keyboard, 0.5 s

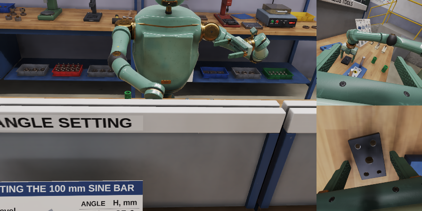R 4 783 1017, -1 100 -1, -27 1 96, 80. L 320 456 1235, -92 7 -39, -40 -13 91, 110. Base. Camera 806, 2 53 85, 100 -4 0

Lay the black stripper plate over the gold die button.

R> d1 f7 w1 x40
